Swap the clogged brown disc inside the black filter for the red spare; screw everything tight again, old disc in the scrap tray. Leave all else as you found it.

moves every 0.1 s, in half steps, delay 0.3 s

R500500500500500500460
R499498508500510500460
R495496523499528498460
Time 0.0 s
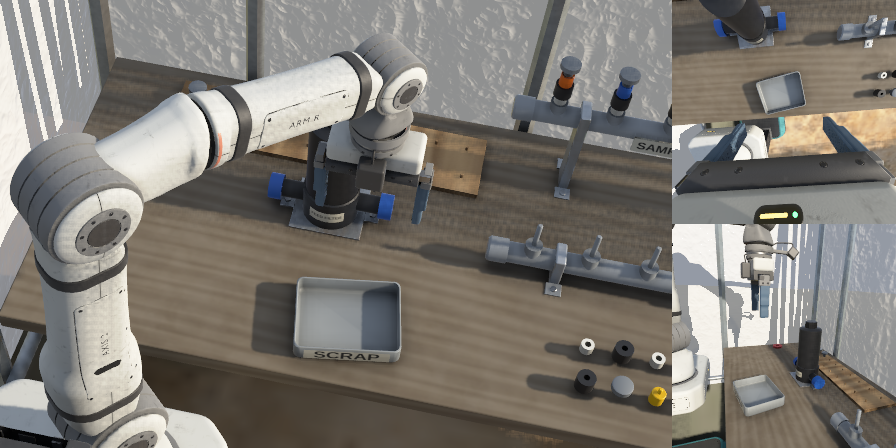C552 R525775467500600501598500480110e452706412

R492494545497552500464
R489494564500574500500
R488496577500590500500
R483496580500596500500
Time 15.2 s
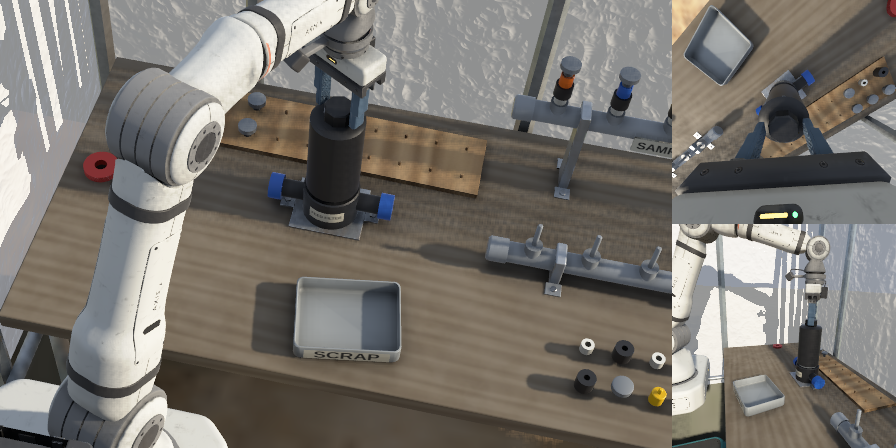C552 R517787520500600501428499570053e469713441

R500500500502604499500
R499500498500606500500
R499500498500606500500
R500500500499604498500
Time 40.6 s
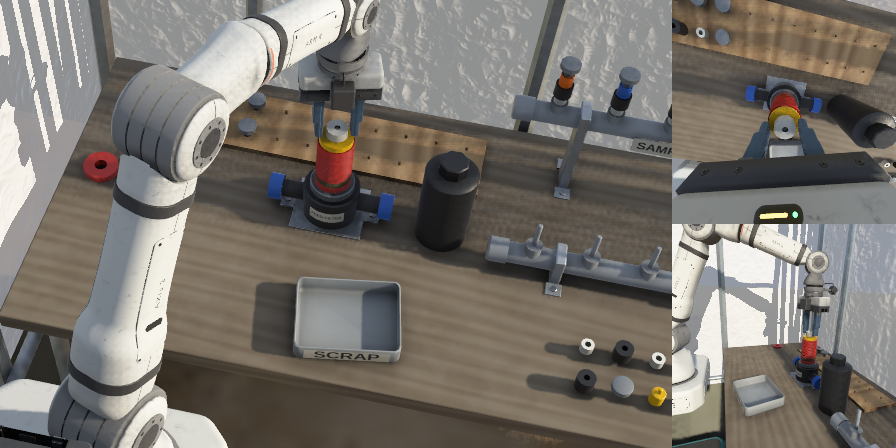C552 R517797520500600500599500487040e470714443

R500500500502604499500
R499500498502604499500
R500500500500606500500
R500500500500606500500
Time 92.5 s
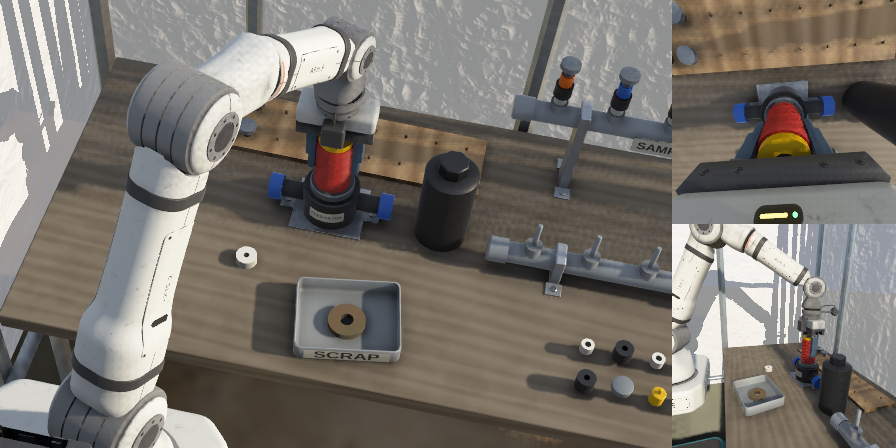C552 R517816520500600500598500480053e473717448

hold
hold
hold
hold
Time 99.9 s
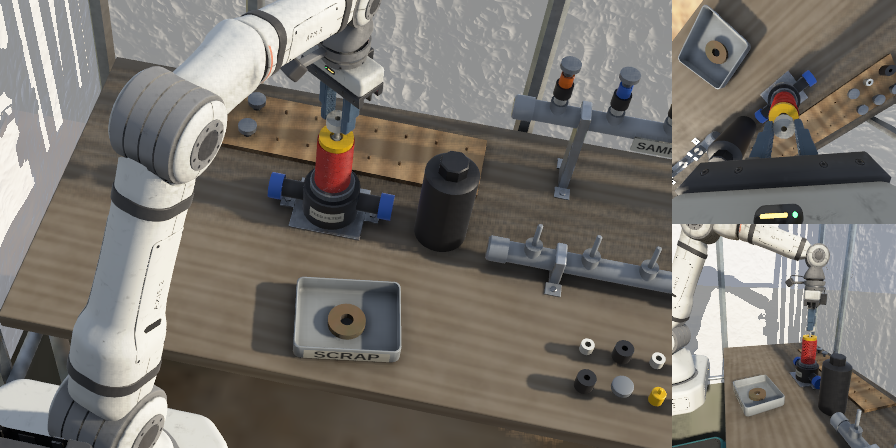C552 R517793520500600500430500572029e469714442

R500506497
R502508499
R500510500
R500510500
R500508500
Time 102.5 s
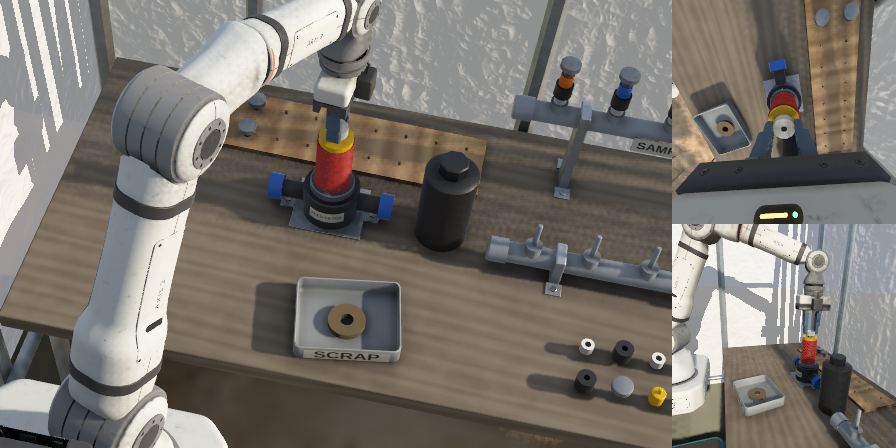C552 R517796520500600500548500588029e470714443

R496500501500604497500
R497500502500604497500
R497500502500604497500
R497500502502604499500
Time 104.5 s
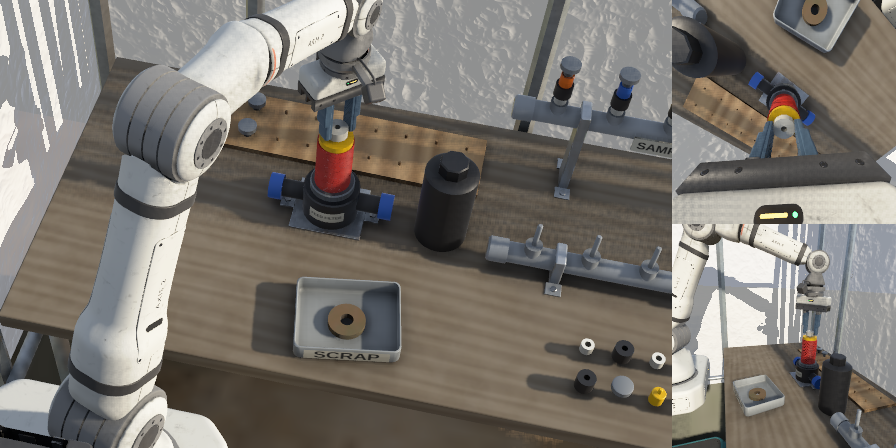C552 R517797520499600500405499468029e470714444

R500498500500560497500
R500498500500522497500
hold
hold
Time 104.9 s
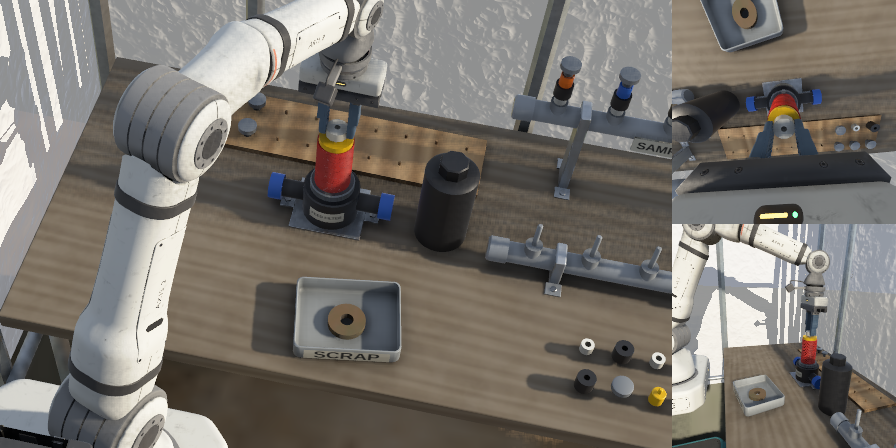C552 R517797520499600500405499531029e470714443

R500498500500500497511
hold
hold
R500500500499500498500
R502500499499494498500
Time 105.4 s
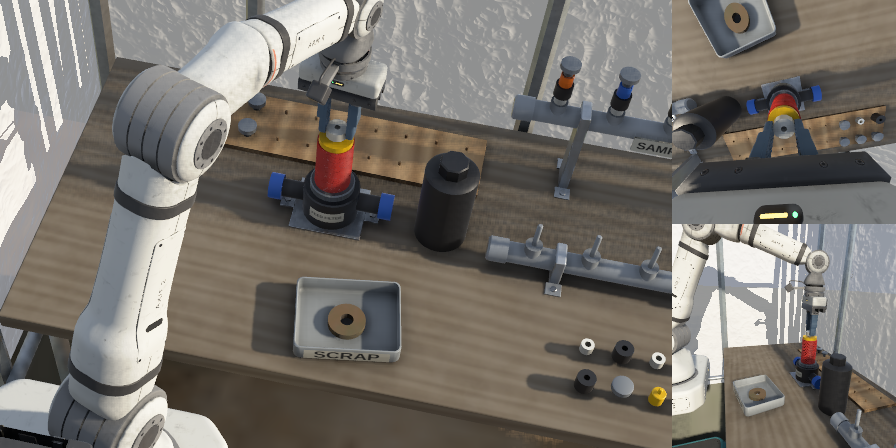C552 R517797520499600500405499532033e470714443

R500500500500456500500
R500500500500416500500
R500500500500398500500
R500500500498396501500
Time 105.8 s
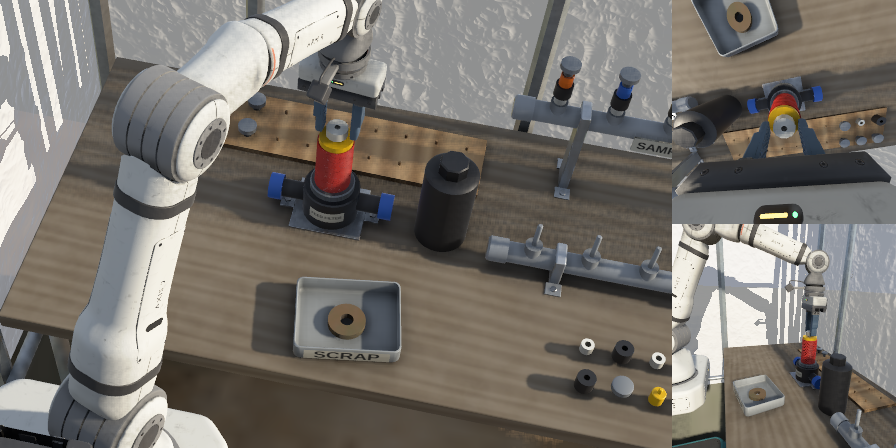C552 R517797520500600500402500520040e470714443

R500498500498396501500
R500500500500396500500
R500500500500394500500
R499500498498394501500
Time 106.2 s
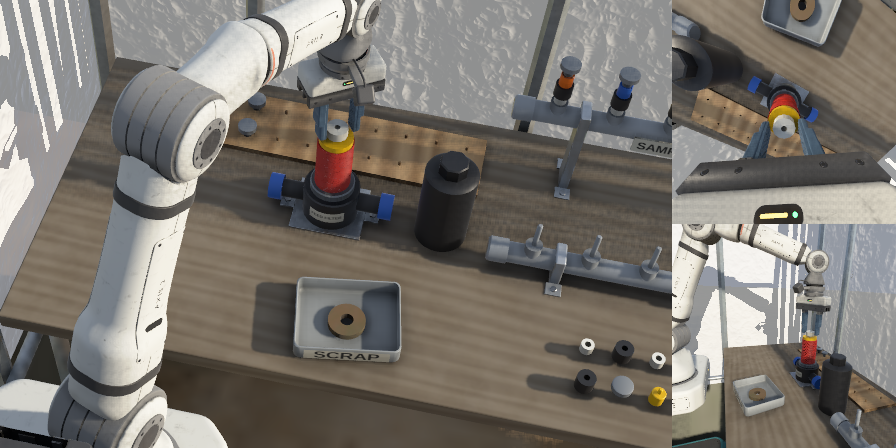C552 R517797520500600500416500446040e470714443

R500500500498396501500
R500500500498396501500
R500498500498394501500
R500500500500394503500
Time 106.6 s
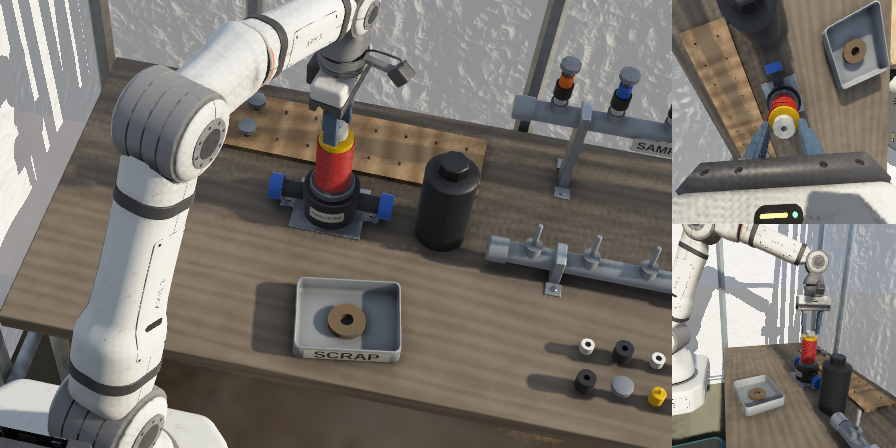C552 R517797520500600500479500402040e470714443

R500500500501394502500
R500500500500396500500
R500498500500396500500
R500500500498394501500
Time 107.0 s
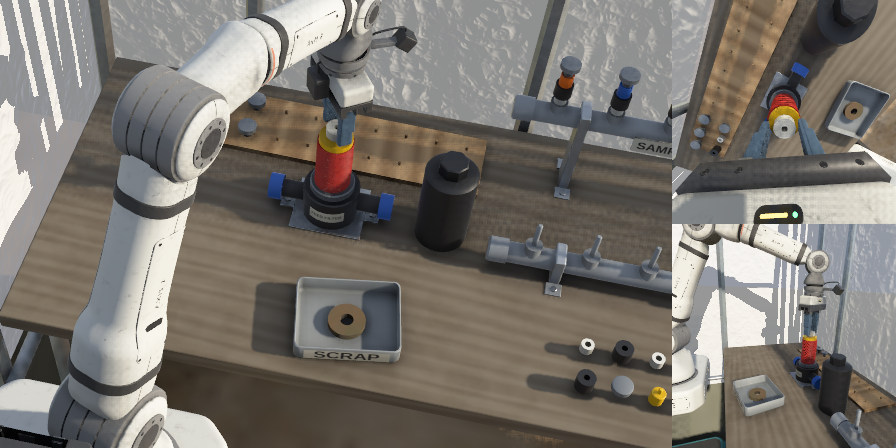C552 R517797520500600500554500416040e470714443

R500500500498394501500
R500500500498396501500
R500500500500396500500
R499500498500394500500
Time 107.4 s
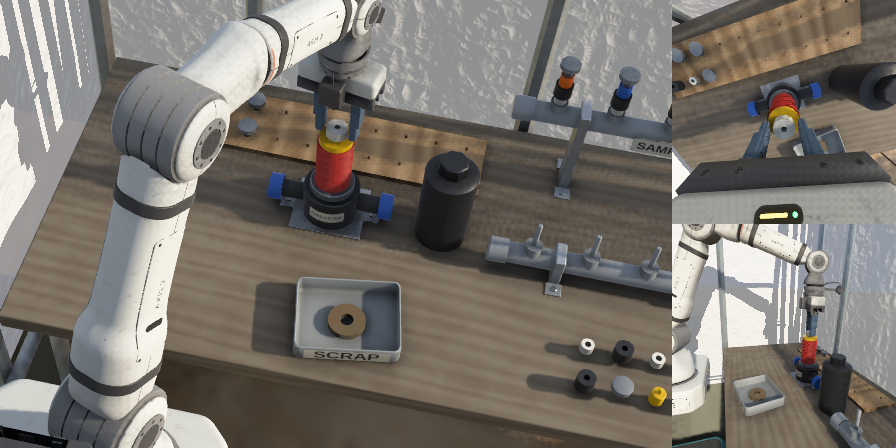C552 R517797520500600500598500479040e470714443

R499498498500394500500
R500498500498396501500
R500500500498396501500
R500500500498394501500
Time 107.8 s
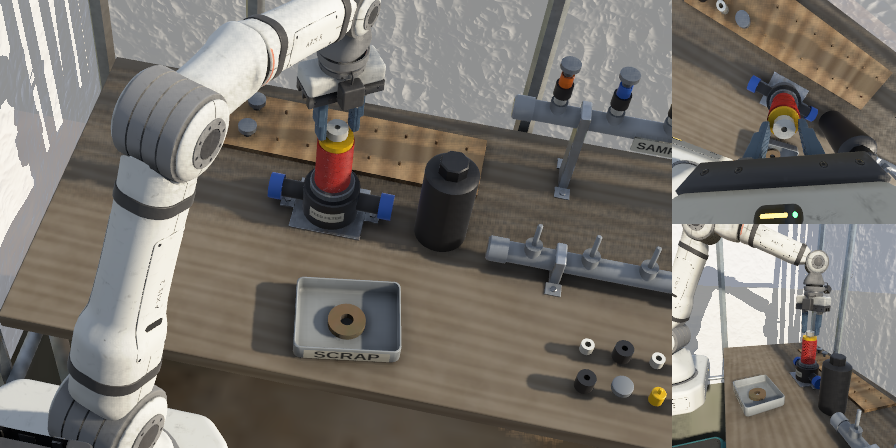C552 R517797520500600500584500554040e470714443

R500500500500394500500
R500500500501394502500
R500500500500396503500
R500498500498402501500
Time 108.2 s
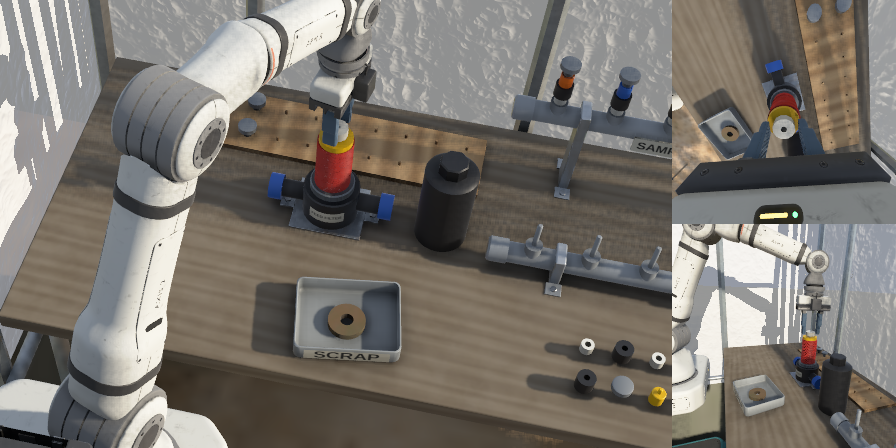C552 R517797520500600500521500598040e470714443

R500500500500438500500
hold
hold
R500498500500500500500
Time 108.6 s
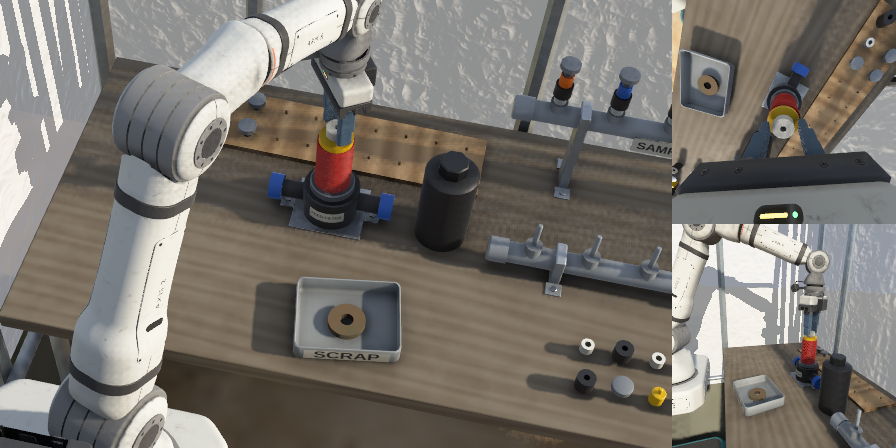C552 R517797520500600500457500590040e470714443

hold
R500500500500500500460
hold
hold
hold
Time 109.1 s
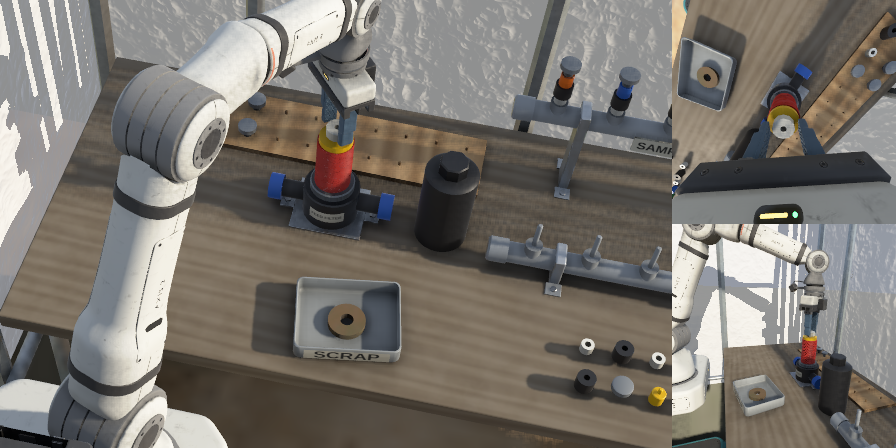C552 R517797520500600500456500590040e470714443

R498498501
hold
R498498501500508500500
R498498501502544499500
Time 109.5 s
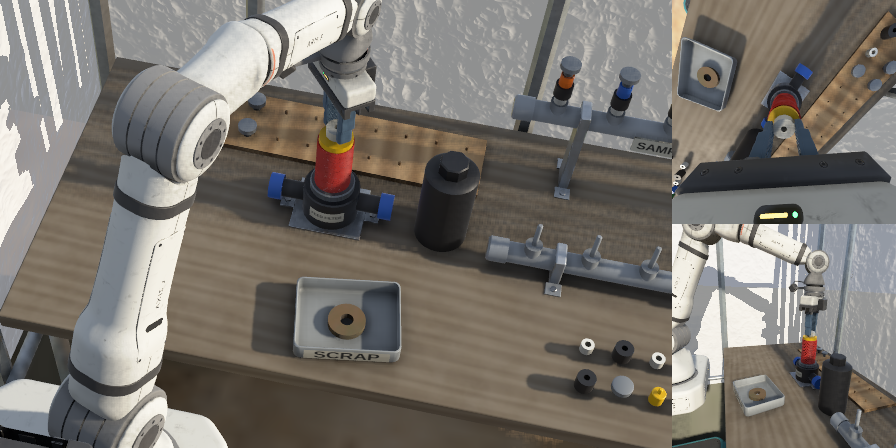C552 R517797520500600500456500590029e470714443

R498498501502582499500
R498498501502602499500
R498498501502606499500
R498498501502606499500
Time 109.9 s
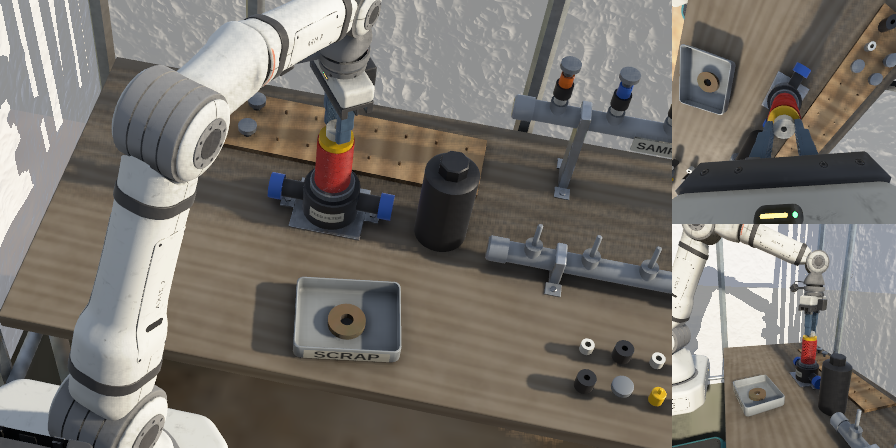C552 R517797520500600500476500597029e470714443

R498498501500606497500
R498498501500608497500
R498498501500608497500
R498498501502606499500
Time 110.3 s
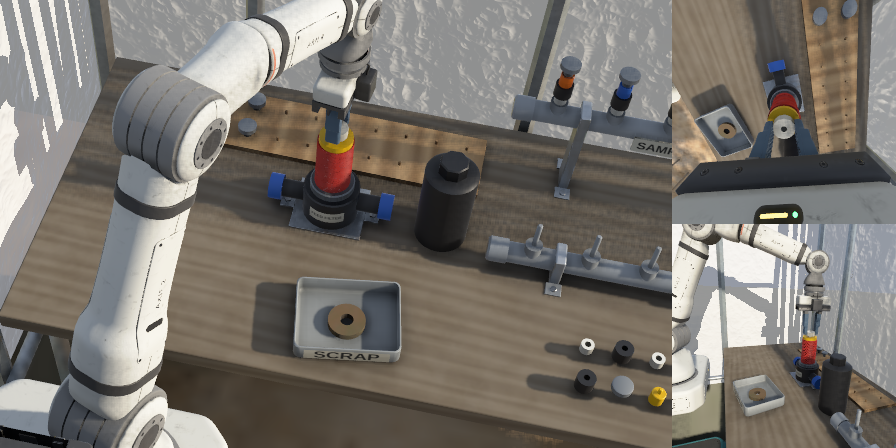C552 R517797520499600500551500586029e470714443

R498498501500606497500
R498498501500606497500
R498498501500606497500
R498498501500608497500
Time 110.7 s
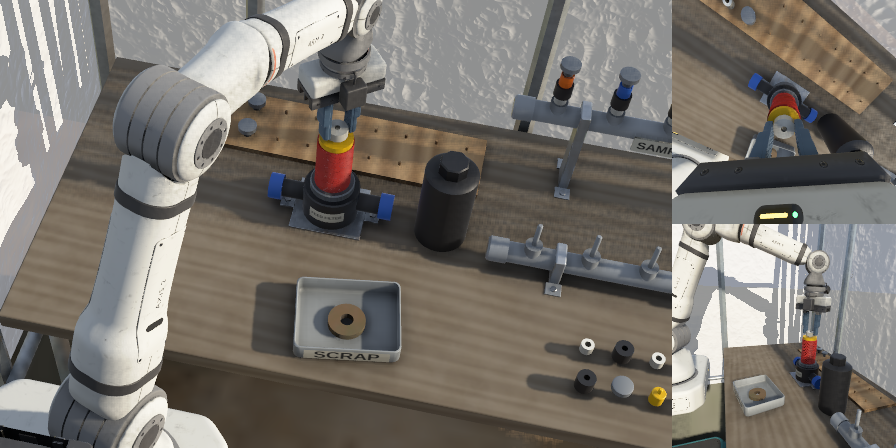C552 R517797520499600500597501524029e470714444

R498498501500608497500
R498498501500606497500
R498498501499606496500
R498498501499606496500
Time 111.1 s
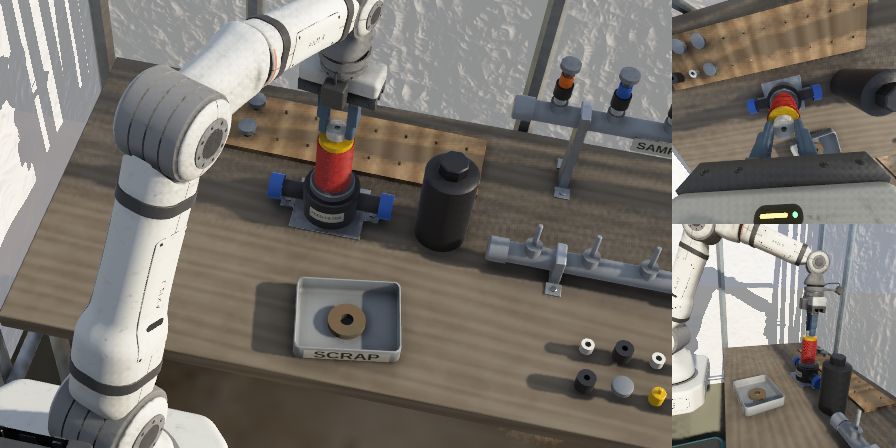C552 R517797520499600500586501448029e470714444

R498498501500606497500
R498498501500608497500
R498498501500608497500
R498498501500606497500
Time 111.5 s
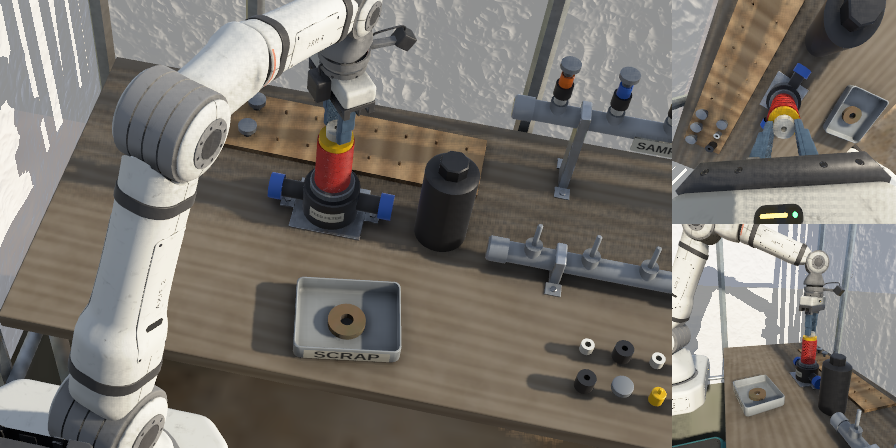C552 R517797520500600500525500403029e470714443

R498498501502606499500
R498498501502606499500
R498498501502606499500
R498498501500608497500
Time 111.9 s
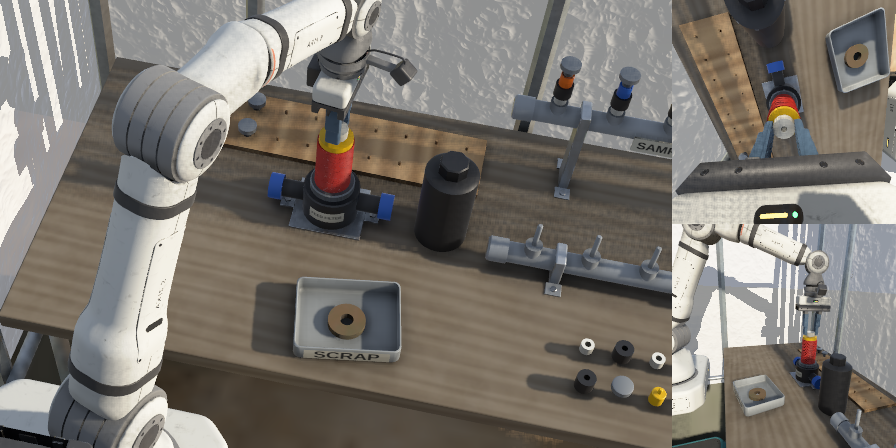C552 R517797520500600500449500414029e470714443

R498498501500608497500
R498498501500606497500
R498498501500598497500
R498498501500564497500
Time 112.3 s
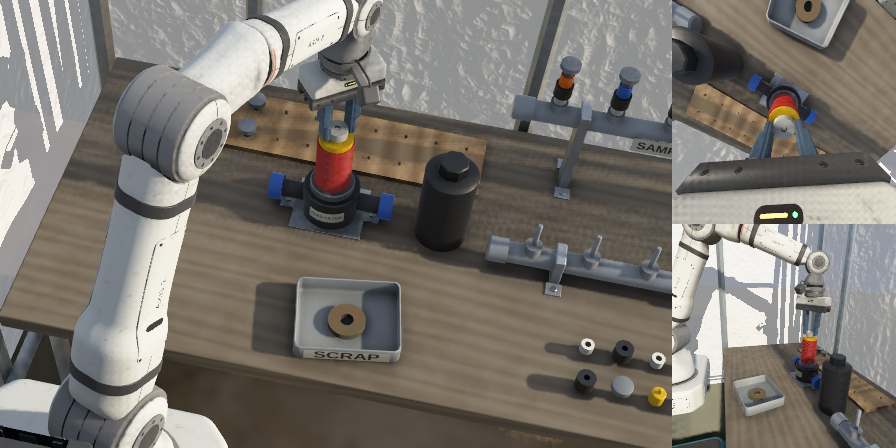C552 R517797520499600500403499476029e470714444

hold
hold
hold
R498498501500500497511
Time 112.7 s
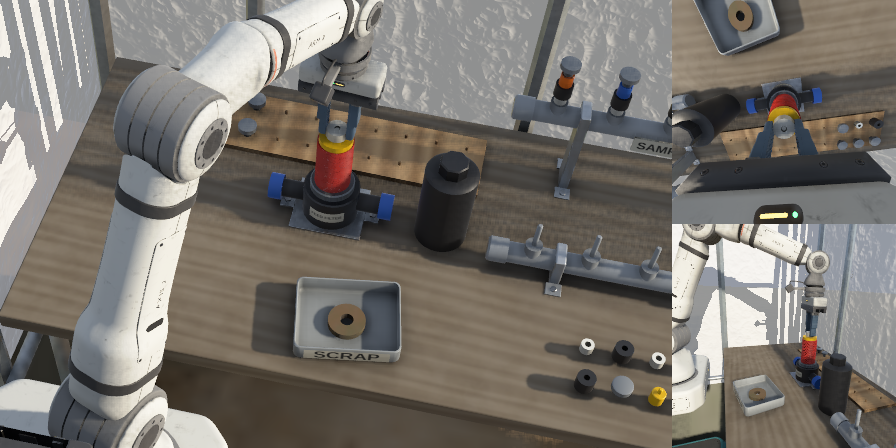C552 R517797520499600500405499532029e470714444

hold
hold
hold
hold
hold
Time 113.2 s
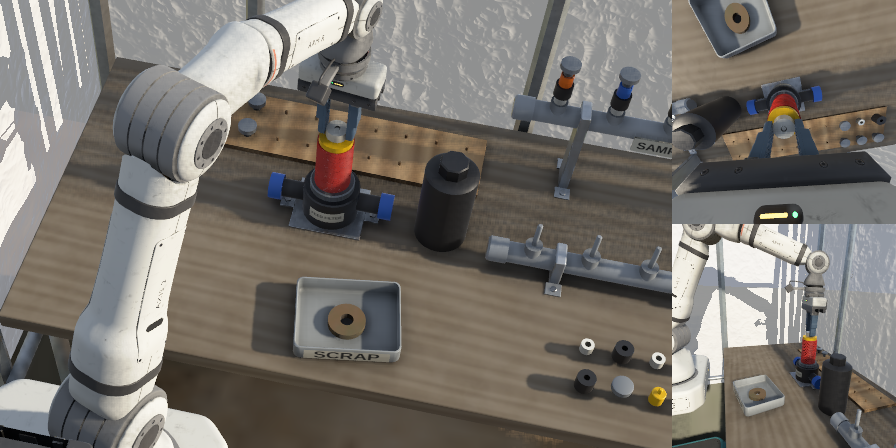C552 R517797520499600500405500532039e470714443

R500500500500478500500
R500500500500436500500
R500500500500406500500
R500498500498396501500
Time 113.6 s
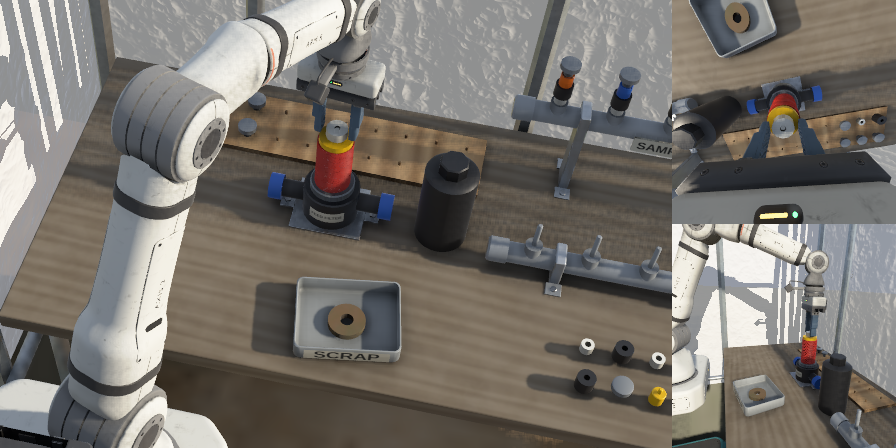C552 R517797520500600500404500526040e470714443

R500498500498394501500
R500500500498394501500
R499500498500396500500
R500500500501396502500
